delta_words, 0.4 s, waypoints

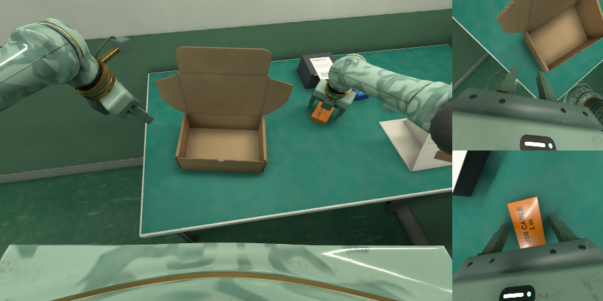R 347 577 492, 14 97 20, 83 0 -56, 85. L -202 395 329, 26 94 23, 68 -1 -74, 40. Base. Camera 596, 0 87 49, 100 0 0

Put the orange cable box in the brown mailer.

R down 2 tipaway 0 close 40 L right 0 B500500500
